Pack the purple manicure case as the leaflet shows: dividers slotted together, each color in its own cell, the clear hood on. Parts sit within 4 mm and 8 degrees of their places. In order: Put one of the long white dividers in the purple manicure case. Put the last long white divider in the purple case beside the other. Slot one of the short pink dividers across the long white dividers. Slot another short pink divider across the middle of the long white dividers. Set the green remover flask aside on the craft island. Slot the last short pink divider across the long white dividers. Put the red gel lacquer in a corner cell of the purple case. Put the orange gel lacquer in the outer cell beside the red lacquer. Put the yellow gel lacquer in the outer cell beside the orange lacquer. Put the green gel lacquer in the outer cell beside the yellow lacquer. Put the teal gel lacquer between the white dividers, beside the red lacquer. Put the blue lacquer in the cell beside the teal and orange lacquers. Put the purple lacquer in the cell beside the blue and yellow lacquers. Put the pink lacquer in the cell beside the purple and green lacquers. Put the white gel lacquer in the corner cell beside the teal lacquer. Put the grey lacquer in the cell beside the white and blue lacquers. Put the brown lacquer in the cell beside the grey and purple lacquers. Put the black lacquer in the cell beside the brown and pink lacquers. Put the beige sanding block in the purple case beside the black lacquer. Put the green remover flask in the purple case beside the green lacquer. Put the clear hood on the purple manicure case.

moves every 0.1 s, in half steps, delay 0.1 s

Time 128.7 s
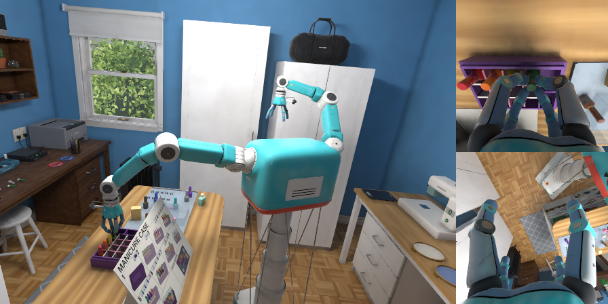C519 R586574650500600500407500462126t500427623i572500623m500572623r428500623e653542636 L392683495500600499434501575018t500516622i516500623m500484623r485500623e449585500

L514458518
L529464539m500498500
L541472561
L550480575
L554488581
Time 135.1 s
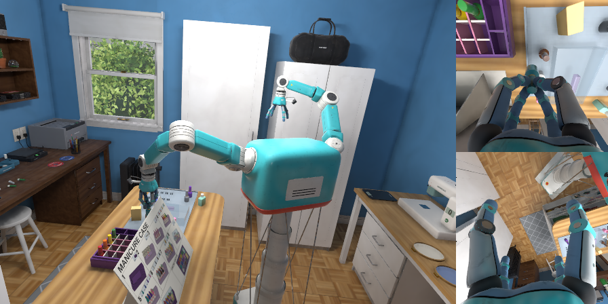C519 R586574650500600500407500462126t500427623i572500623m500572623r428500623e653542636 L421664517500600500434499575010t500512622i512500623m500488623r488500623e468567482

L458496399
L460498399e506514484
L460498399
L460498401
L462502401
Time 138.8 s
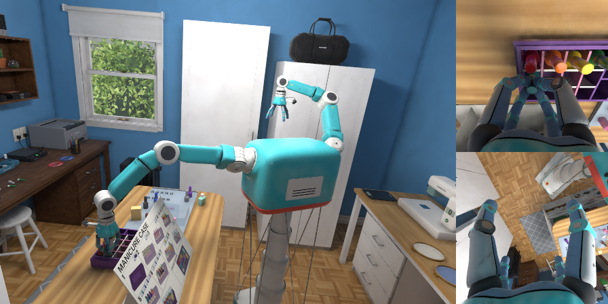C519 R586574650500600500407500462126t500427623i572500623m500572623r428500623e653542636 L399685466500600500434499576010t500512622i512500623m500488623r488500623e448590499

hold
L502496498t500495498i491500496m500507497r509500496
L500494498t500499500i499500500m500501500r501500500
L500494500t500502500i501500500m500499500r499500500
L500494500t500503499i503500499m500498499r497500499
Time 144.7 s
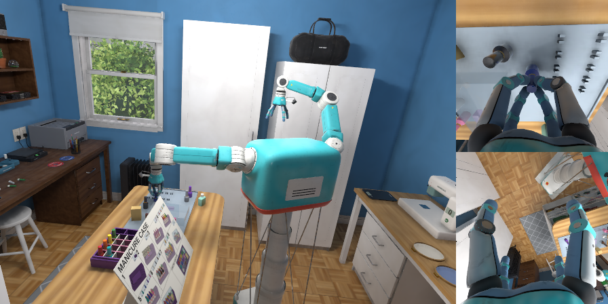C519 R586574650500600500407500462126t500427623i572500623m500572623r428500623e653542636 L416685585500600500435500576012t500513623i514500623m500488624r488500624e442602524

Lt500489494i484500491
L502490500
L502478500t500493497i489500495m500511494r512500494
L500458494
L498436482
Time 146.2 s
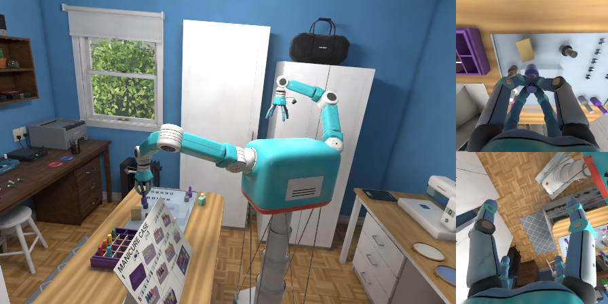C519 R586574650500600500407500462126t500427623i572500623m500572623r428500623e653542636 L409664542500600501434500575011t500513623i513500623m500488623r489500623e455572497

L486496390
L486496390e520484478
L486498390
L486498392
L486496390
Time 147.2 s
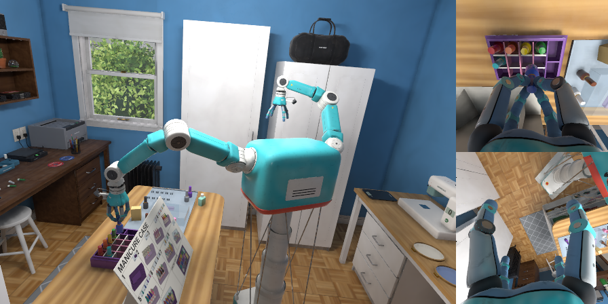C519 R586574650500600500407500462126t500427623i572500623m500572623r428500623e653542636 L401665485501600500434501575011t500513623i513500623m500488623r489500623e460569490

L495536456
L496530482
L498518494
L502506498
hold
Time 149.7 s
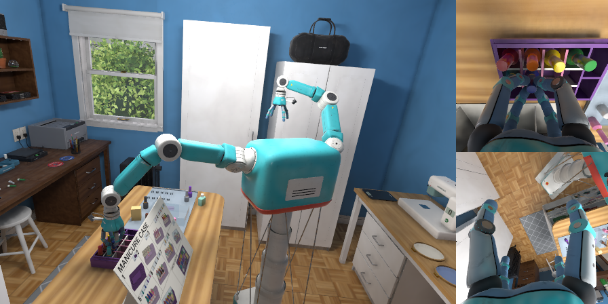C519 R586574650500600500407500462126t500427623i572500623m500572623r428500623e653542636 L400685475499600501434499575013t500514623i514500623m500487624r488500624e451583497

L502484500t500504500i504500500m500496500r496500500
L502474500t500505500i505500500m500494500r493500500
L504462510t500504500
L511456526e522458486
L523460550m500498500
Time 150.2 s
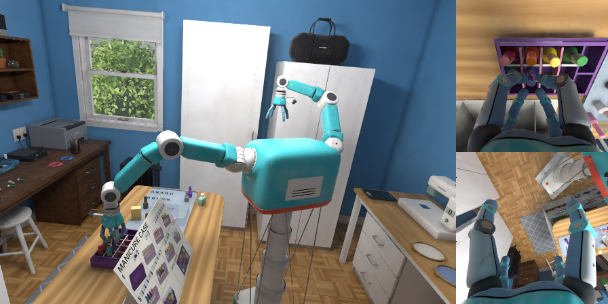C519 R586574650500600500407500462126t500427623i572500623m500572623r428500623e653542636 L401680476499600501434499575024t500519623i519500623m500481623r481500624e453579494

L536472573r499500499
L540482591
L540488593
L540494595
L542498597
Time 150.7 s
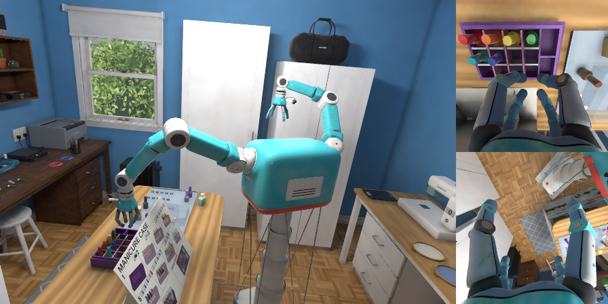C519 R586574650500600500407500462126t500427623i572500623m500572623r428500623e653542636 L409673496499600501434499575027t500520623i520500623m500479623r479500623e460567492

L544498597
L544498599
L544500599500500500500
L544500599e488510510
L544500599
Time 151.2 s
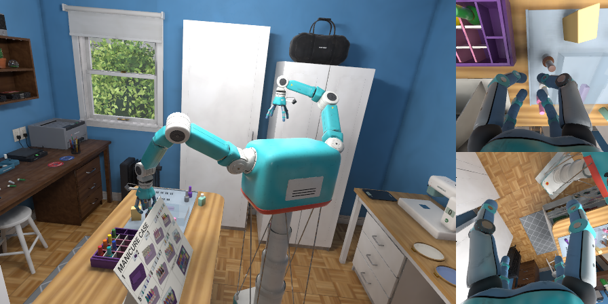C519 R586574650500600500407500462126t500427623i572500623m500572623r428500623e653542636 L421673523499600501435499576027t500520623i520500623m500479623r479500623e460563497

L542498599
L542498597
L542498599
L542500599
L544500599
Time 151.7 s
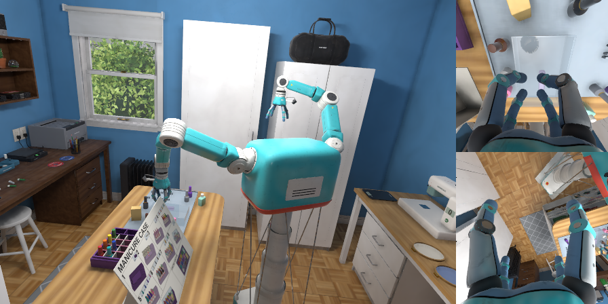C519 R586574650500600500407500462126t500427623i572500623m500572623r428500623e653542636 L433673551500600501435499576027t500520623i520500623m500479623r479500623e454571500

L544498599
L542498599
L542498599
L544500597
L544500597e482574580
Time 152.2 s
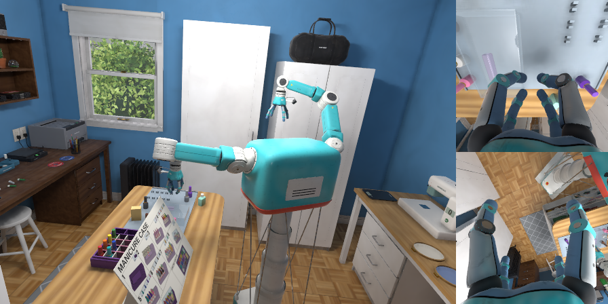C519 R586574650500600500407500462126t500427623i572500623m500572623r428500623e653542636 L446673581500600501434500576027t500520623i520500623m500479623r479500623e443597514

L544500595e490562586
L542500593
L540504587500500500500
L534506573
L527508557
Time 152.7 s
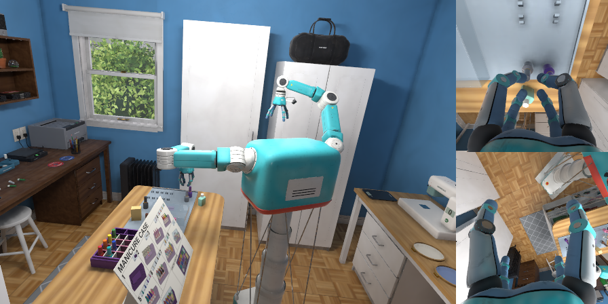C519 R586574650500600500407500462126t500427623i572500623m500572623r428500623e653542635 L457674604500600500435500576027t500520623i520500623m500479623r479500623e443610533

L517510536
L508512516
hold
L500500498
L500498498
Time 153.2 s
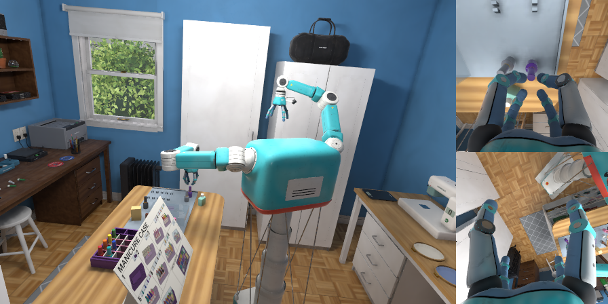C519 R586574650500600500407500462126t500427623i572500623m500572623r428500623e653542636 L461677613500600500434500576027t500520623i520500623m500479623r479500623e444615542

hold
hold
L500506498
L500514498
L500526498
L500534498
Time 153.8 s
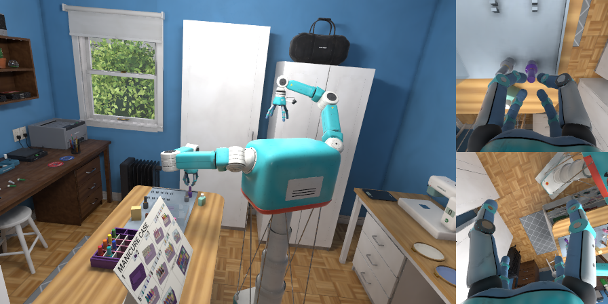C519 R586574650500600500407500462126t500427623i572500623m500572623r428500623e653542636 L461679613500600500435500576027t500520623i520500623m500479623r479500623e445617542

L500528498
L500516498
L500506498
hold
hold
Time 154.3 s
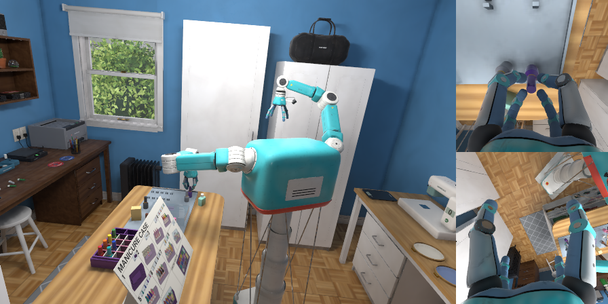C519 R586574650500600500407500462126t500427623i572500623m500572623r428500623e653542636 L460685613500600500435500576027t500520623i520500623m500479623r479500623e445619542

Lt500496500i496500500m500505500r503500500
Lt500495500i495500500r504500500
Lt500495500i495500500m500506500r504500500
Lt500495500i495500500m500506500r504500501
Lt500495500i495500500m500506500r504500501
Lt500495500i495500500m500506500r505500500
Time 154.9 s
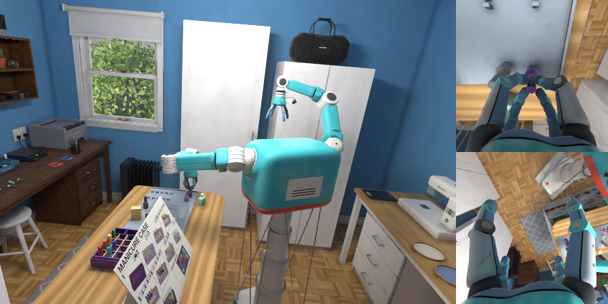C519 R586574650500600500407500462126t500427623i572500623m500572623r428500623e653542636 L460685613500600500435500576016t500514623i515500623m500485624r483500623e445619542

Lt500500499m500501499r506500499
Lt500500499i499500499r506500499
Lt500496498i495500497m500507497r504500498
Lt500491496i488500494m500514494r509500495
Lt500489496i485500493m500516493r512500494
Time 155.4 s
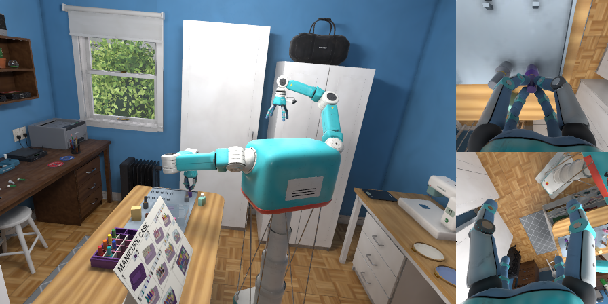C519 R586574650500600500407500462126t500427623i572500623m500572623r428500623e653542636 L460685613500600500435500576013t500513623i514500624m500486624r487500624e445619542

Lr512500494
hold
L502486498
L502470498
L498446496
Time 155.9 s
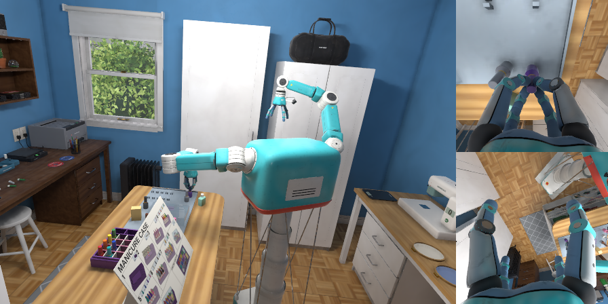C519 R586574650500600500407500462126t500427623i572500623m500572623r428500623e653542636 L461684613500600500435500576011t500512624i512500624m500488624r488500623e445619542

L496424488
L489414472
L481418454
L471438433
L462464415
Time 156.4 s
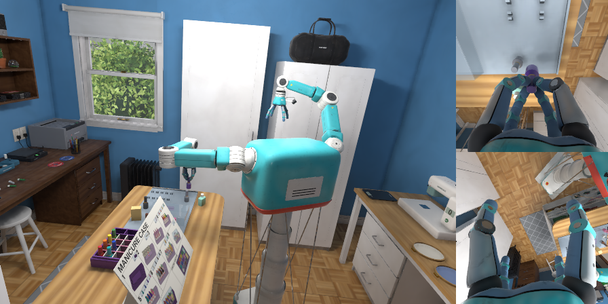C519 R586574650500600499407500462126t500427623i572500623m500572623r428500623e653542636 L458666607500600501435500576011t500512624i512500624m500488624r488500623e443608536

L458482405
L456492399
L454496399
L454496399
L456496399
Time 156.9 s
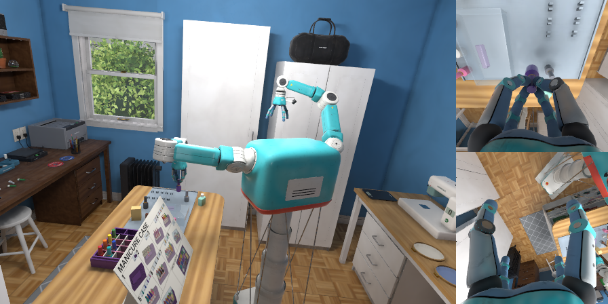C519 R586574650500600499407500462126t500427623i572500623m500572623r428500623e653542636 L446661582500600501434499576011t500512624i512500624m500488624r488500623e445590511

L456496399
L456496399
L454496399
L454496399
L454496399
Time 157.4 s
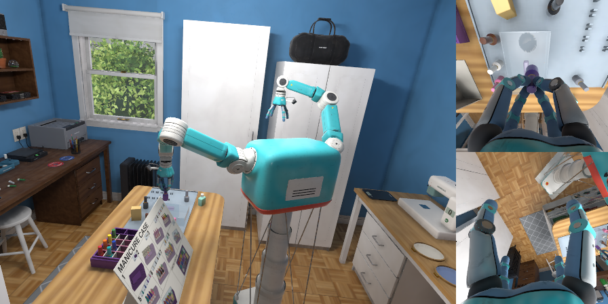C519 R586574650500600500407500462126t500427623i572500623m500572623r428500623e653542636 L434661555500600501434499575011t500512624i512500624m500488624r488500623e457567499

L456496401
L456496401
L456498399
L456498399
L454496399
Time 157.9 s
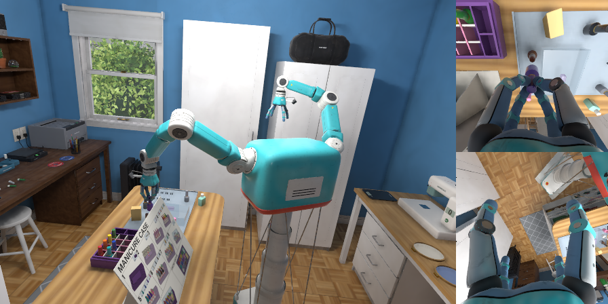C519 R586574650500600500407500462126t500427623i572500623m500572623r428500623e653542636 L421661528500600501434499575011t500512624i512500624m500488624r488500623e464559495

L454498399
L456500401
L458504405
L460510409
L462520415
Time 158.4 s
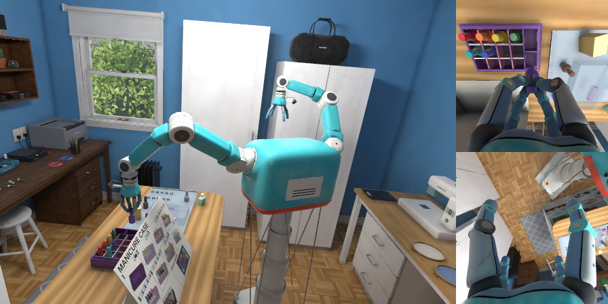C519 R586574650500600500407500462126t500427623i572500623m500572623r428500623e653542636 L408662501500600501434499575011t500512624i512500624m500488624r488500623e464562491

L469532431500500498500t500490495m501514493
L477540450m501514493
L487536474m501514493
L498526490m501514493
L502512498m501514493
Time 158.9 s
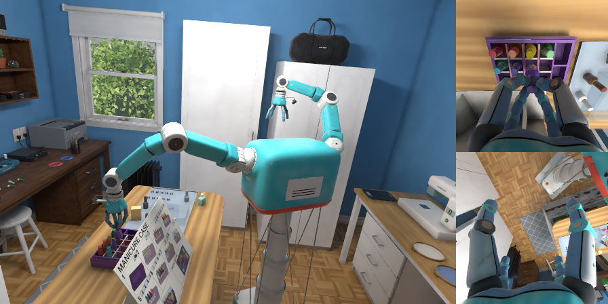C519 R586574650500600500407500462126t500427623i572500623m500572623r428500623e653542636 L401671485501600501434500575011t500512624i512500624m500488624r488500623e457572492

Lm501514493
Lm501514493
Lm501514493
Lm501514493
Lm502514493
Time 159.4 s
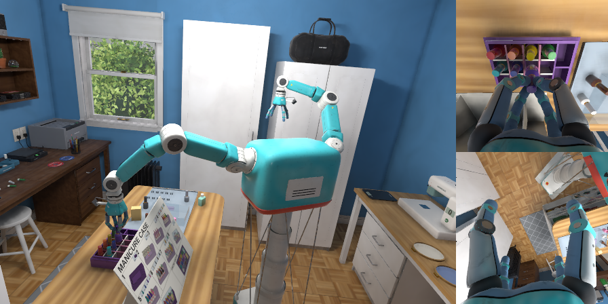C519 R586574650500600500407500462126t500427623i572500623m500572623r428500623e653542636 L401673485500600500434500575011t500512624i512500624m500488624r488500623e457573492

Lm502514493
Lm502514493
L500498498m502514493
L500504498500500502500m502514493
L498512500498500504500m502514493
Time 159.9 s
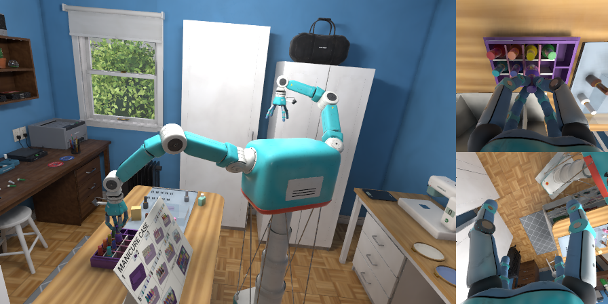C519 R586574650500600500407500462126t500427623i572500623m500572623r428500623e653542636 L401673484500600500434500575011t500512624i512500624m500488624r488500623e457573492

L498520500m502514493
L500524500500500502500m502514493
L500532498m502514493
L500538498m502514493
L502534500m502514493
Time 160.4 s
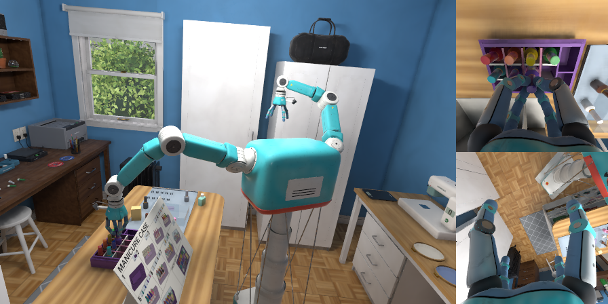C519 R586574650500600500407500462126t500427623i572500623m500572623r428500623e653542636 L400679484498600500434499575011t500512624i512500624m500488624r488500623e454576494

L500522500m502514493
L500508498m502514493
Lm502514493
Lt500490494m502514493
Lm502514493
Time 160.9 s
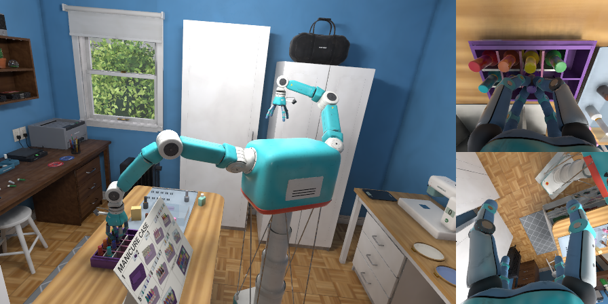C519 R586574650500600500407500462126t500427623i572500623m500572623r428500623e653542636 L400685484498600500434499575011t500512624i512500624m500488624r488500623e452580496

Lt500492496i490500495m502511495r509500495
Lt500497499i496500498m501504498r503500498
Lt500501500i501500500m500499500r499500500
L500494500t500502500i502500500m500498500r498500500
L500492500t500503500i503500500m500497500r497500500
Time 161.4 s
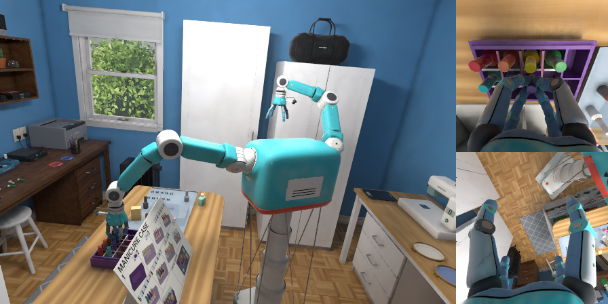C519 R586574650500600500407500462126t500427623i572500623m500572623r428500623e653542636 L400685484498600500434499575013t500513624i513500624m500486625r487500623e452580496

L502484500t500504500i504500500m500496500r496500500
L502474500t500507500i507500500m500493499r493500500
L508460508t500506499i505500499r495500500
L518454522m500496499
L533460545
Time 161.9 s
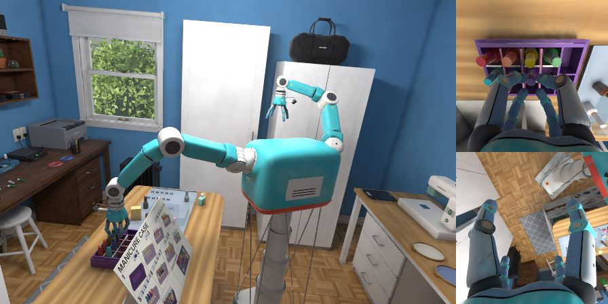C519 R586574650500600500407500462126t500427623i572500623m500572623r428500623e653542636 L401679485498600500434499575026t500520624i519500624m500480624r481500623e455576494

L549474569m500500499e530458483
L558484583
L562492585500500498500t500499500
L570498579
L578498572m500500501
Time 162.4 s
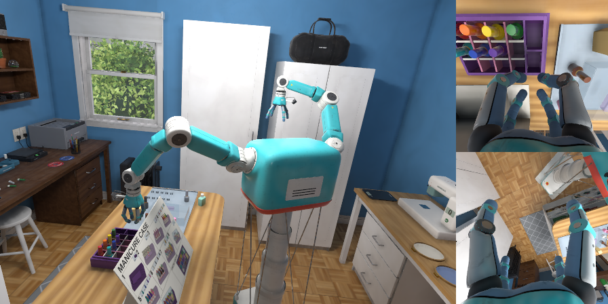C519 R586574650500600500407500462126t500427623i572500623m500572623r428500623e653542636 L414673504498600500434499575028t500521623i521500623m500479623r480500623e462565491

L587498562
L595498552
L595500544502500498500e514476512
L593502538e510482514
L581506530e502488518
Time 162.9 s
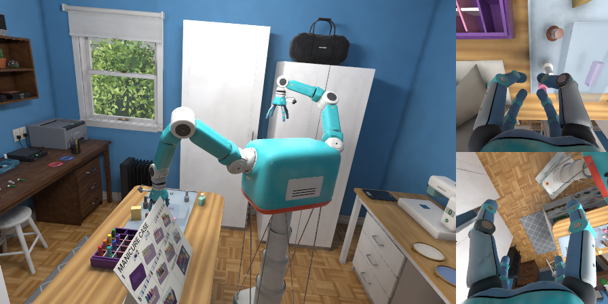C519 R586574650500600500407500462126t500427623i572500623m500572623r428500623e653542636 L438673520499600500435500576028t500520623i521500623m500479624r480500623e466557495

L565510525
L540514515
L518514506
L506508502
L502502500
